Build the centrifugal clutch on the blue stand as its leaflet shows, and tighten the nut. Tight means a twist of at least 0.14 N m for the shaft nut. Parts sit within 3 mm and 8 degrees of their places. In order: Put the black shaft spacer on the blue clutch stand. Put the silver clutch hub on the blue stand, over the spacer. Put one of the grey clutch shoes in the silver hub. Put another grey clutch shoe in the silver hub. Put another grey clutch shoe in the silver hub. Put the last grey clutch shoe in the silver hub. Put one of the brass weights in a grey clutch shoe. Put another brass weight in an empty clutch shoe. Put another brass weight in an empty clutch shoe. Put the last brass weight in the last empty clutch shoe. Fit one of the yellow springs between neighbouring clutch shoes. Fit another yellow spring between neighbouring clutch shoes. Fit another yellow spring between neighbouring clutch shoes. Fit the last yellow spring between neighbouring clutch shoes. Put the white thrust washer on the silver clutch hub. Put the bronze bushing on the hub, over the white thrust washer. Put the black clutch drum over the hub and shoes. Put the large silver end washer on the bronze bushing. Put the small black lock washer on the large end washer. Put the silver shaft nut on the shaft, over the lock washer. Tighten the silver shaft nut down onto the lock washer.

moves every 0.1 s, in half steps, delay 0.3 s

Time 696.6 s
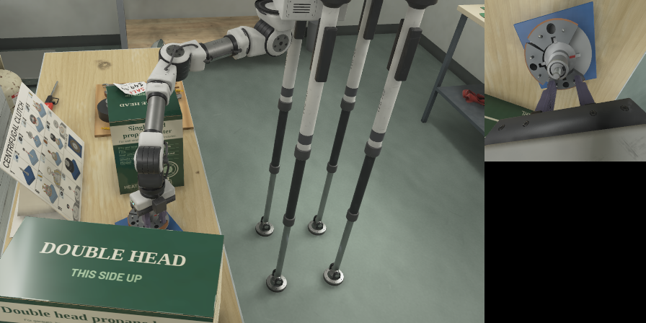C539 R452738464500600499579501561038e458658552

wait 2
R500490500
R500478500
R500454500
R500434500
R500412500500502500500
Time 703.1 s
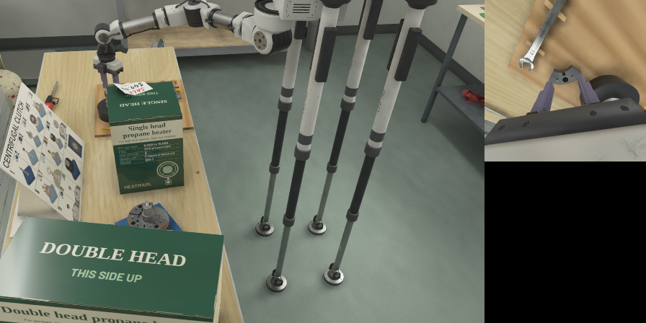C539 R379744652499600499589501454046e466665664

R500512500
R500512498
R500512500
R500510500500498500500
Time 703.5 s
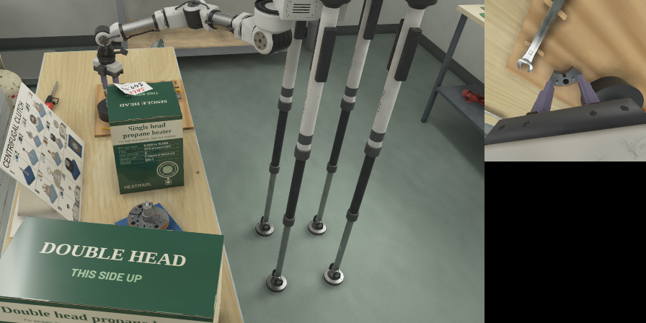C539 R378747652499600499589501454046e465666663

R500508500
hold
R500502500
R500500500500500500479
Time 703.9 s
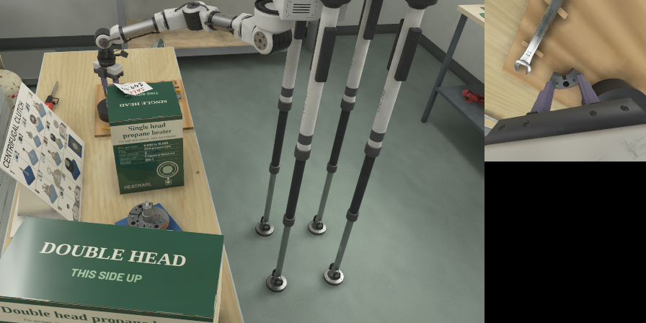C539 R378749652499600499589501455046e465667663

hold
hold
hold
hold
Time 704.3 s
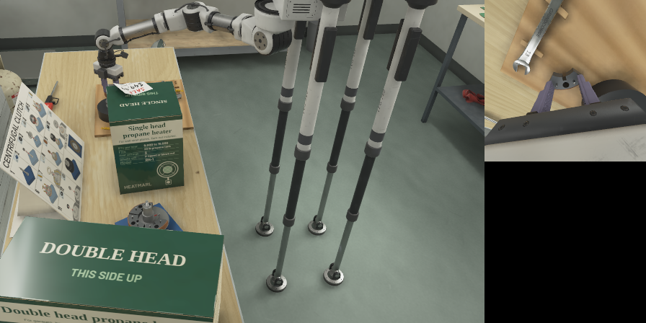C539 R378749652499600499589501455044e465668663

hold
R500490500
R500476500
R498452500
R500430500
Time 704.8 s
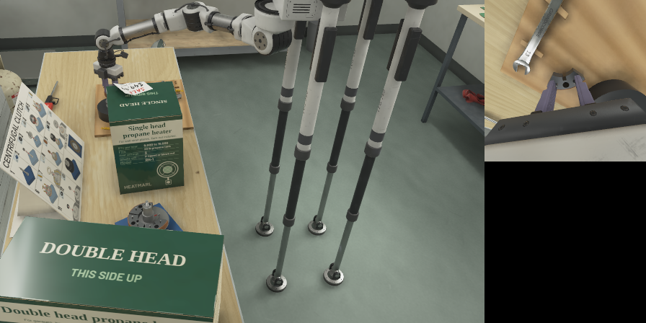C539 R378749652499600499589500455036e465667663

R500408500500496500500
R502396496500488500500
R506390484500478500500
R513396468500470500500
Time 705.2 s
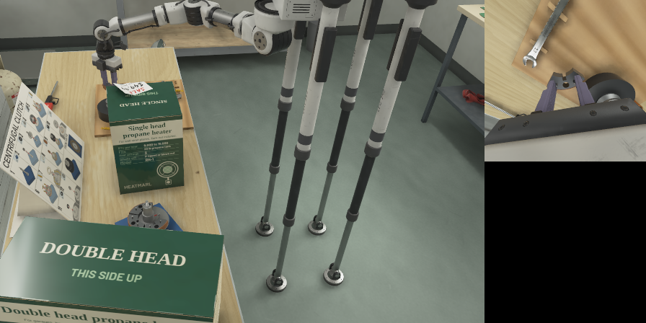C539 R378735652499600499590501456036e466660665

R521408448500466500500
R529420431500464500500e510462506
R536430421500464500500
R536434417498464500500
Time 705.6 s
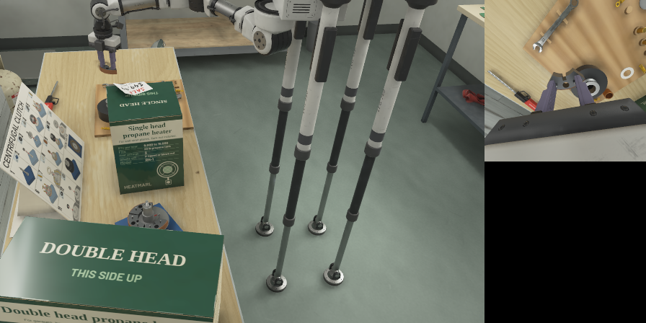C539 R381713645499600500597501475036e469648667

R536434417498466498500
R536434415500466498500
R536434415500464500500
R538436415500464500500
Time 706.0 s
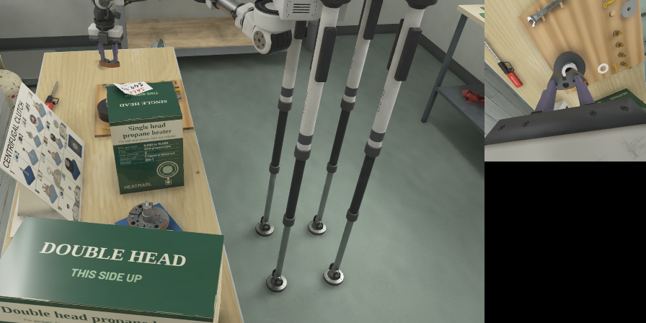C539 R389699628499600499600501502036e471640667

R538436417498464500500
R536434417500464500500
R536436415500466500500
R538438413500466500500
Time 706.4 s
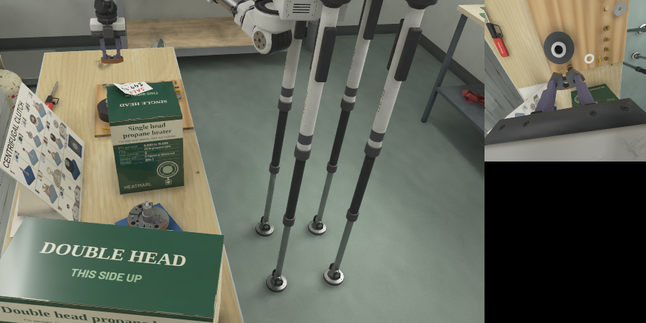C539 R397685610499600499596501528036e470632664

R540448411500464500500
R542460407500464498500e475488461
R542474403500466498500
R544488399498464500500
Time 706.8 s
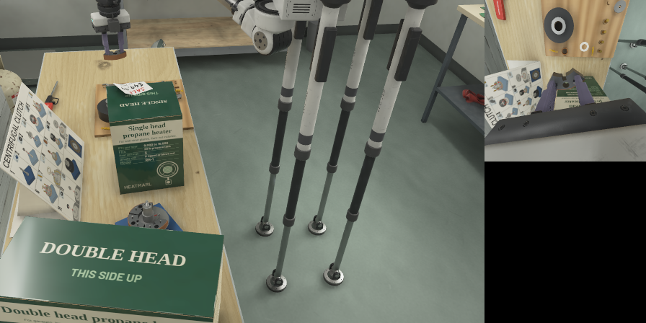C539 R405673591499600500585501552036e466626657

R544494397498464500500
R544498397500466500500
R544498397500466500500
R546500399500464500500
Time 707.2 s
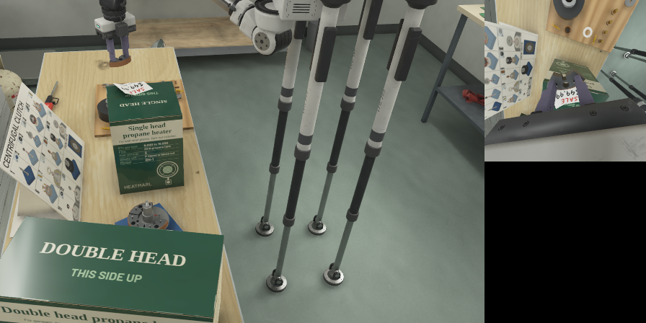C539 R415669569500600499568501573036e460624647

R546500399500464500500
R546498397500466500500
R544498397498466500500e474506419
R544498397498464500500e478510416
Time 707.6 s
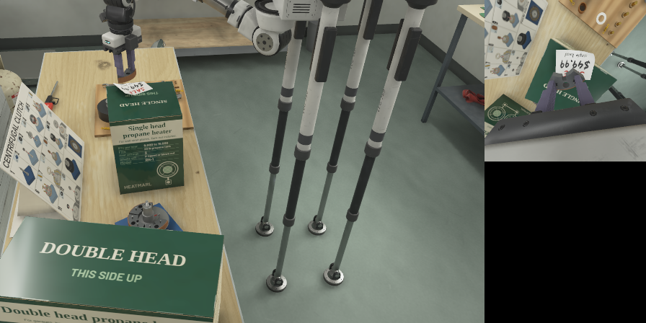C539 R425669547500600500547500588036e453623632

R546500399500464500500
R546500399500466500500
R546498399498466500500
R544502399498464500500
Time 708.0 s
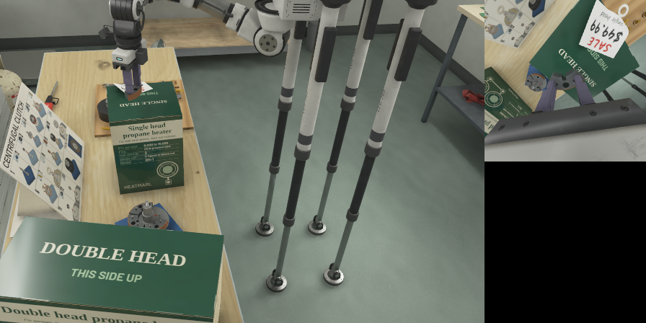C539 R434669525500600500522500598036e448624613

R544510399500464502500
R544524403500466502500
R540548417500466500500
R531572431498464500500
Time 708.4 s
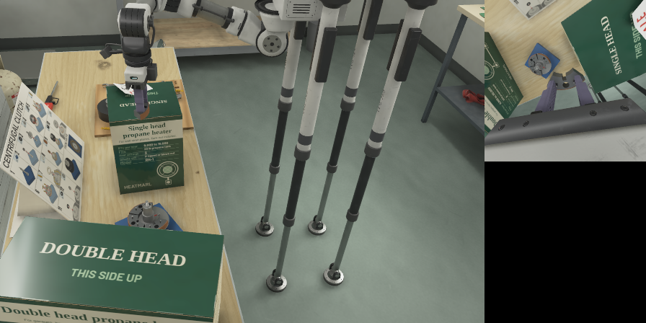C539 R444670503500600500496500600036e448625592

R523590442498464500500
R521598452500466500500
R519602458500466500500
R515604466498466500500
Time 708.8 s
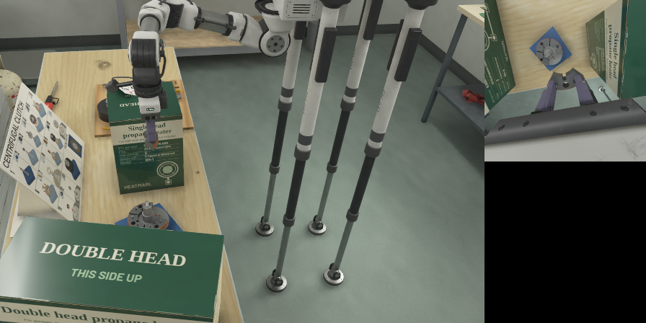C539 R451684487500600499469501595036e449633577

R508606478498466500500
R504608488500468500500
R502600496500480500500e498558490
R502590500e498552496
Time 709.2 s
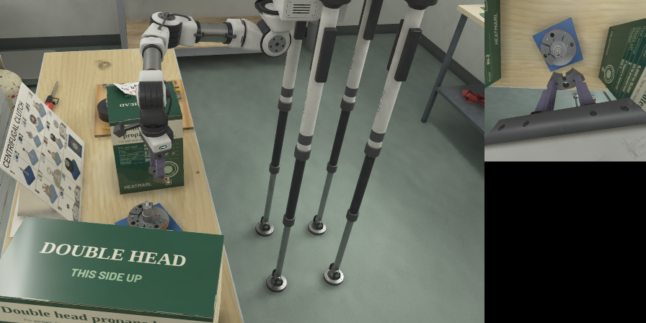C539 R454707480500600499446501584036e449645570

R500574502498498500500e498540498
R500556500e500528500
R500538500e502522498
R500520500
